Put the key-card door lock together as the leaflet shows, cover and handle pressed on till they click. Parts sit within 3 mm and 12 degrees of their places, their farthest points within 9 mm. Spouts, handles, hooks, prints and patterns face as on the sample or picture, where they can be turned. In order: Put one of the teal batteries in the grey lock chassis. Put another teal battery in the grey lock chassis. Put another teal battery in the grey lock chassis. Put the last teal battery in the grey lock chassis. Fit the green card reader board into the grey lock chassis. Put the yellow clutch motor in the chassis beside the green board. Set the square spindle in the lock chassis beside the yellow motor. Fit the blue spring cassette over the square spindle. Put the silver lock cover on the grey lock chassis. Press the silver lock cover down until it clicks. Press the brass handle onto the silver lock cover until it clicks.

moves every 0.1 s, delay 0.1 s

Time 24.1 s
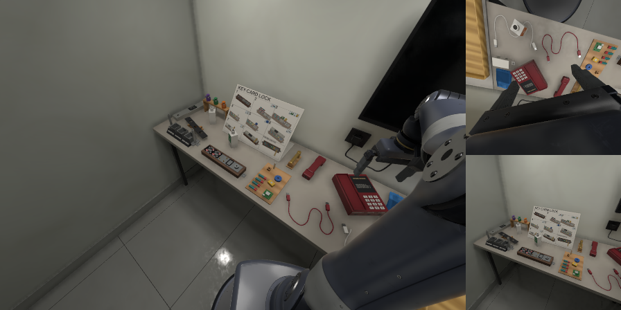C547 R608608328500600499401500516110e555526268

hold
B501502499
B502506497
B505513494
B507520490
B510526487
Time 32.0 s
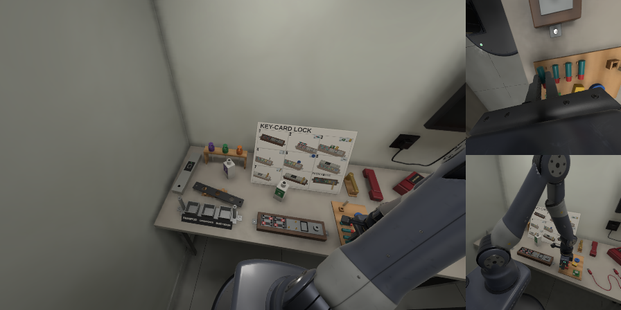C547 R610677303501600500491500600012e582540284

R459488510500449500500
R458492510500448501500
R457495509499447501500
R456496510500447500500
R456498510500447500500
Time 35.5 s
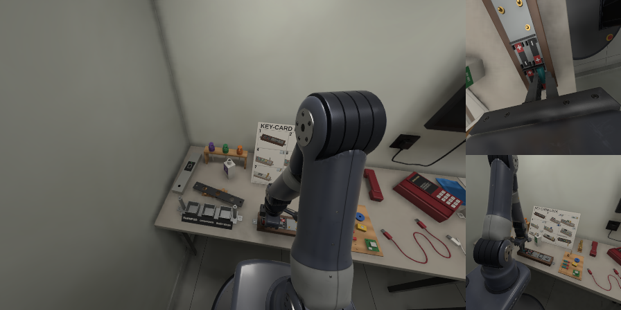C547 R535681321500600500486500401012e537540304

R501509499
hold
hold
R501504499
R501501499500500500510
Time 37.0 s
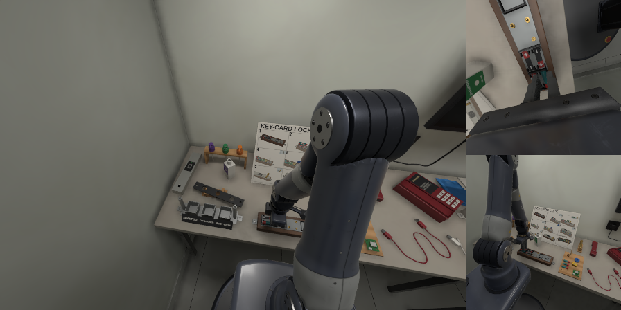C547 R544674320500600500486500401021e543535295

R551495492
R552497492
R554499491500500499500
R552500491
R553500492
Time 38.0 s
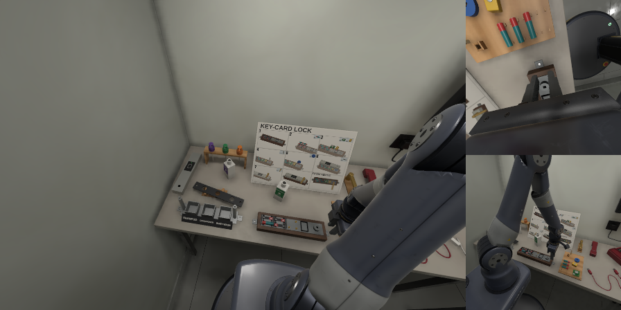C547 R599673312499600500485500401021e575538287

R547511493
R539514493
R525515496
R512513498
R504507499
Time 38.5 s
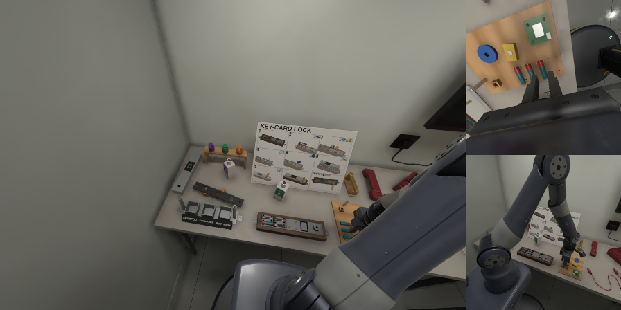C547 R617680309500600500485500401021e588545287

R501502500
hold
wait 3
R499499500
R498499500
hold
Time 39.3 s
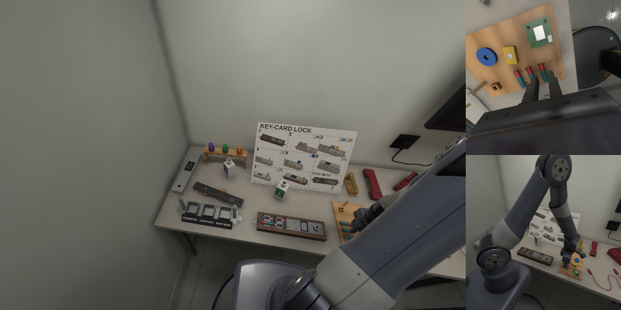C547 R617680309500600500485500401021e588546288

hold
hold
R500506499
R500512499
R500514500
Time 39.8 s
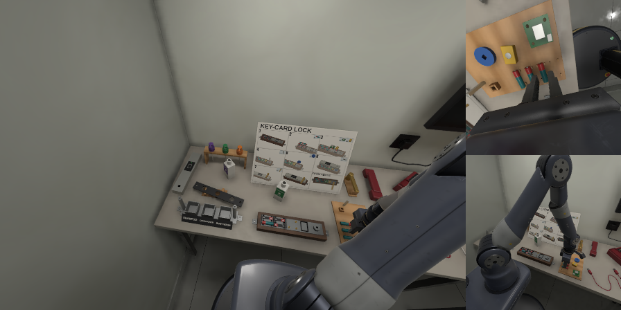C547 R617683309500600500485500401021e590547289

R500513500
R500509500
R500504499500500500479
R500501499
R499501500
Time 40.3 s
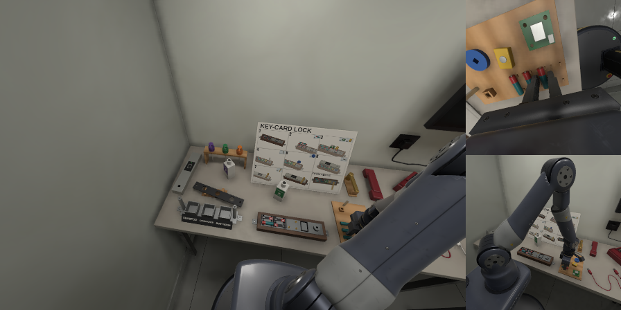C547 R617687309500600500485500401013e593550291

R499501500
hold
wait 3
R500495499
R498487500
R490477502
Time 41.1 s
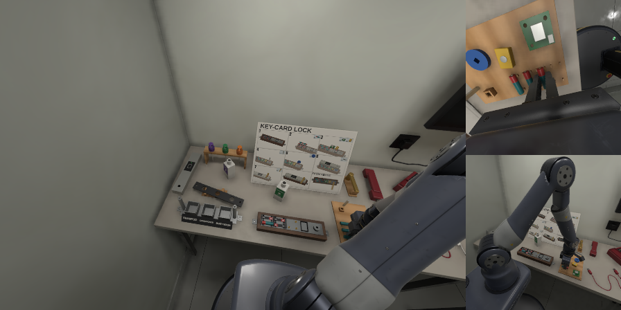C547 R616683309500600500485500401012e591548290

R480472504
R467474507
R456481510
R451488511
R451492511
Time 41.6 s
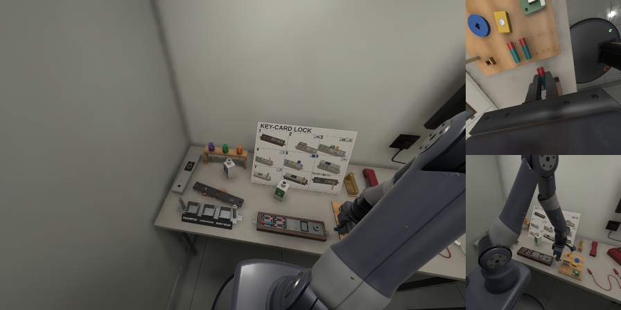C547 R598673313501600500485500401012e574538288

R450495511
R449497511
R450499511
R449500512
R449501512
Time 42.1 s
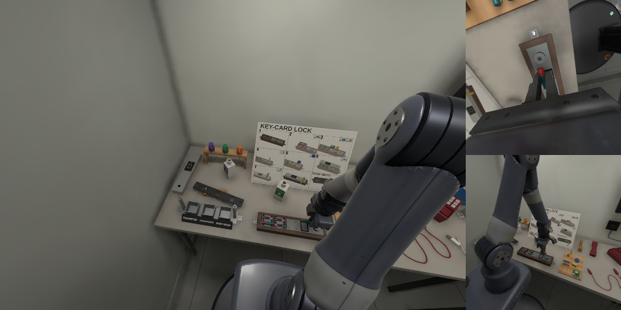C547 R571672319501600500485500401012e558535292

R449501511
R449502512
R449503512
R453505511
R459507509
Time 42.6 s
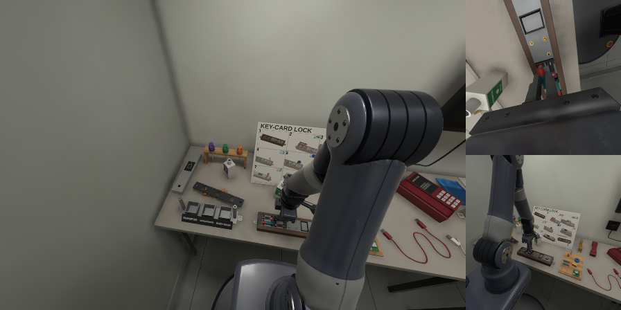C547 R544673325501600500485500401012e543536297

R472509506
R484508504
R494505502
hold
hold
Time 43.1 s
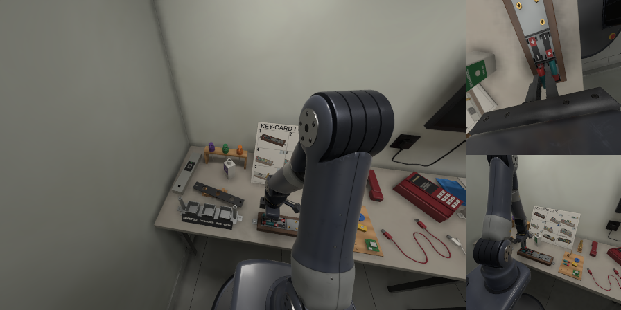C547 R536677327501600500485500401012e538538301

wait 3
R501500500
hold
hold
R501499499
hold
R501500499
R501502499
R501505499
R501506500
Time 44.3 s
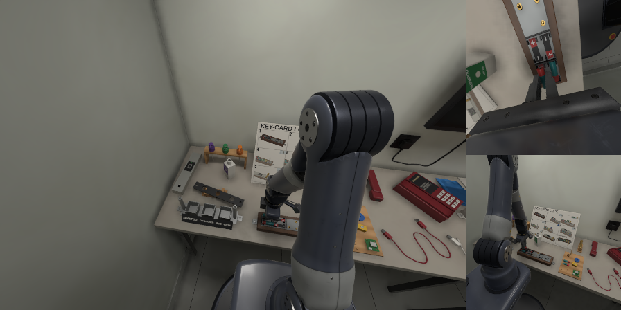C547 R536677327501600500485500401012e538539302

R501507500
R500508499
R500509499
R501510499
R501508499
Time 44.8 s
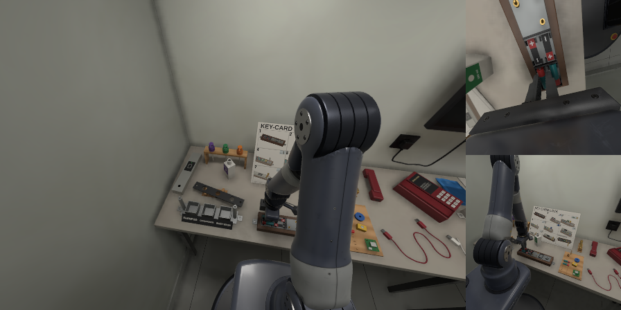C547 R536681327500600500486500401012e538541306

R501508499
hold
hold
R501503499
R501501499500500500510
R501500499500500500504
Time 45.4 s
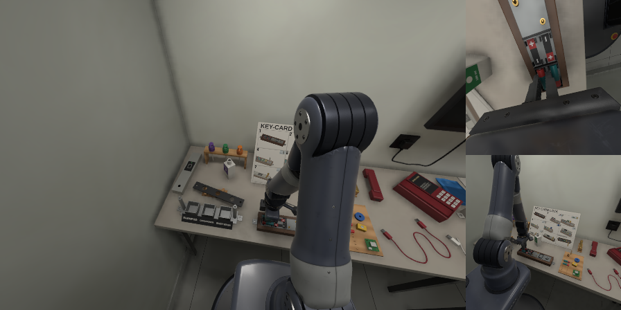C547 R536681327500600500485500401012e538542306

hold
hold
R501499499
R500494499
R502487499
R509482498
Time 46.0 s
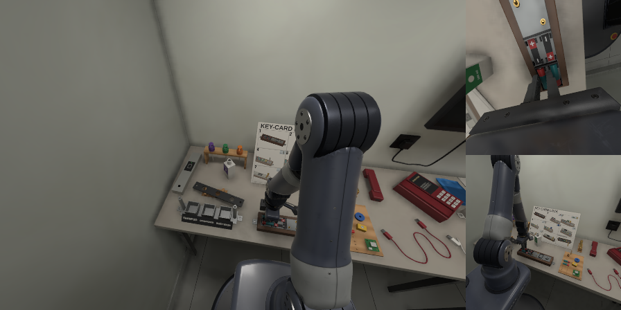C547 R536679327500600500485500401016e538540303

R520481497500500500505
R535485495
R546491494
R552495493
R552497492
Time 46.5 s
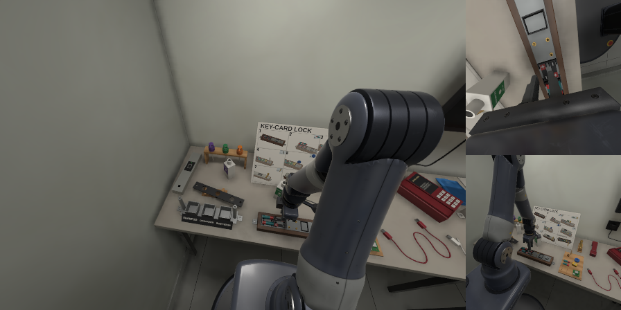C547 R558672324500600500485500401021e550535295

R553499492
R553500493
R553500493
R554500492
R553501492
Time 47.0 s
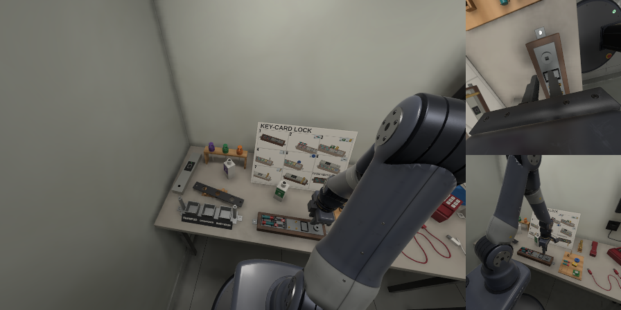C547 R587672320499600500485500401021e566537291

R552503493
R552505493
R552507493
R547511493
R539514494
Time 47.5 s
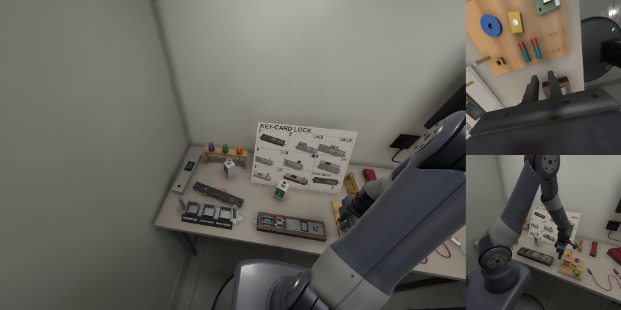C547 R613676317499600500485500401021e582543290

R525514497
R512512498
R504508499
hold
hold
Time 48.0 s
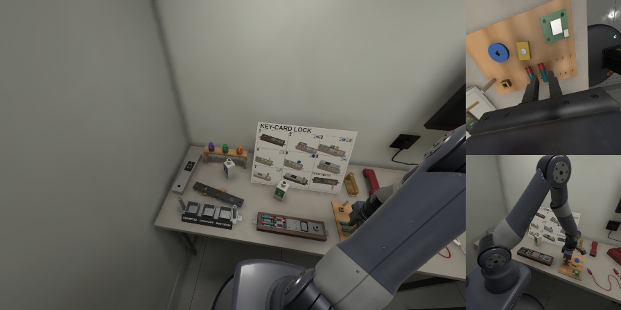C547 R618681316500600499485499401021e589548291

R499499500
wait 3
R498499500
hold
hold
R500500499
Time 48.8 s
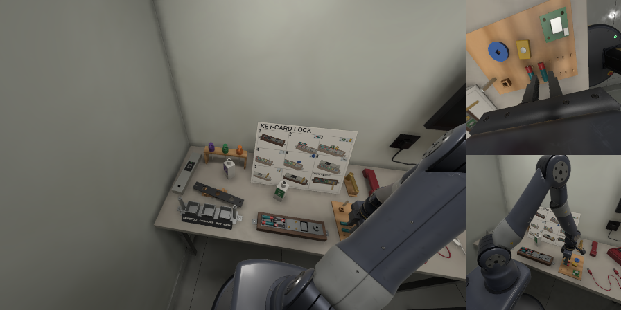C547 R618680316500600500485500401021e588547291

hold
R500503499
R500508500
R500512500
R500514499
R500511499
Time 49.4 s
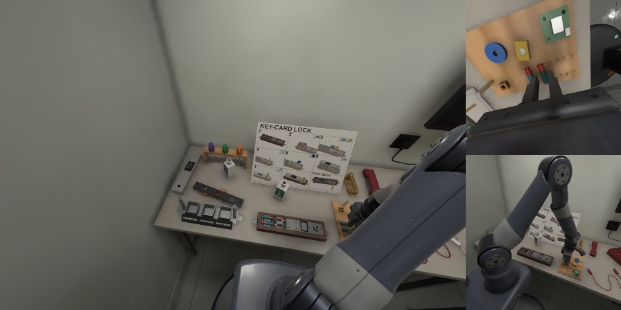C547 R618685316500600499485499401021e591551293

R500506500
R500503500501500499479
hold
R500500499500500500500
R500500500
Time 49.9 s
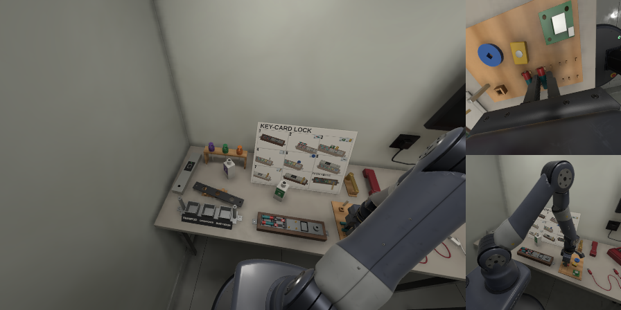C547 R618687316500600500485500401012e592552294

hold
hold
hold
hold
R499494499
R498486500500502500500
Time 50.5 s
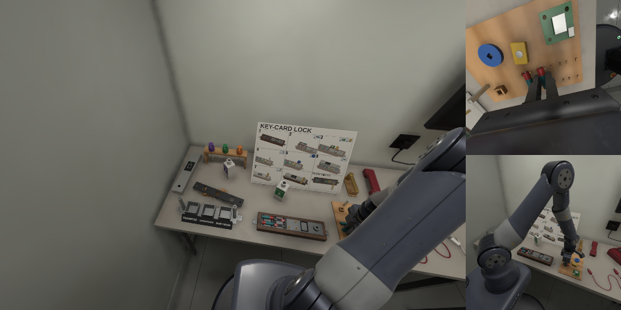C547 R618686316500600500485500401012e591551294

R491477500500511500500
R483472501500523501500
R474476501500537501500
R468484501500547500500
R465489501500550500500
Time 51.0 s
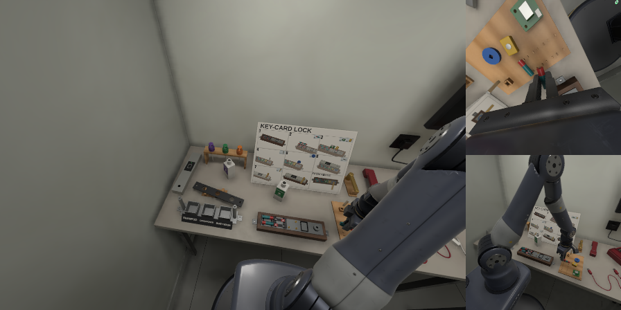C547 R607675317501600500438500422012e580542290

R464492502500552501500
R464495502501553501500
R463496502501553501500
R463497501500552501500
R463499501500552501500
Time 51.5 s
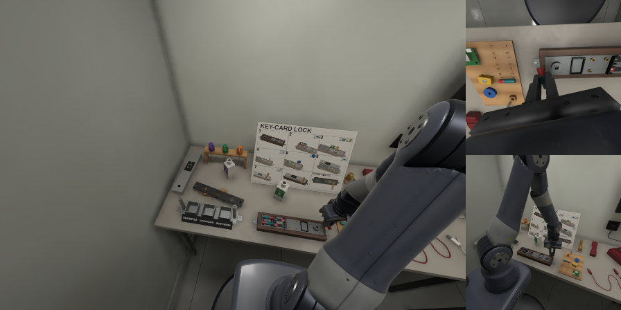C547 R588672318501600500400501508012e568536290

R464500501500552501500
R464500502500552501500
R463500502500552501500
R463501502501553501500
R463501501501553501500
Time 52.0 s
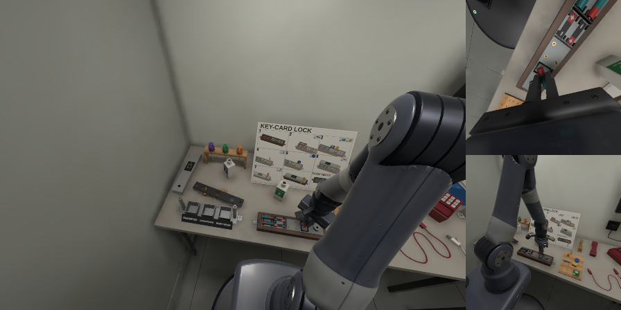C547 R568672319500600500451500587012e557535292

R463502501500551501500
R462504502500542501500
R463506501500529501500
R472508500500516500500
R485508500
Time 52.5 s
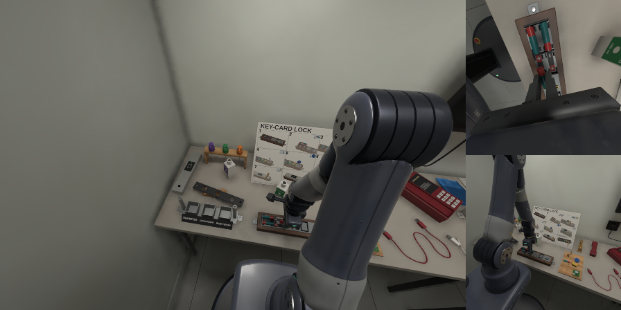C547 R548676319501600500514500599012e546536296

R494505500500501501500
hold
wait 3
R501500500
hold
R501500500
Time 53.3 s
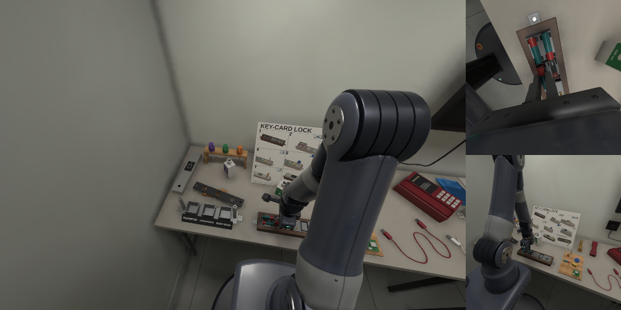C547 R547677319500600500514500599012e546537298

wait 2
R500503499
R500506499
R500507499
R501507500
R501508499
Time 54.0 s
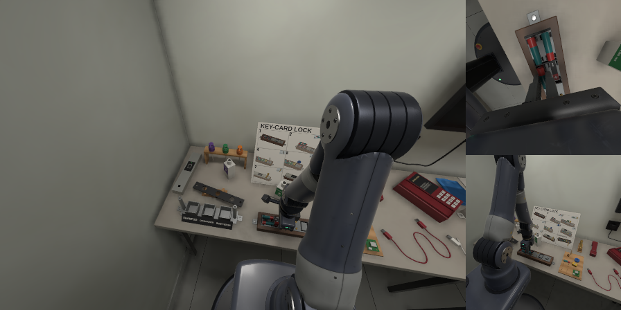C547 R547679319500600500514500599012e546539302

R500508499
R500508499
R500508499
R501507499
hold
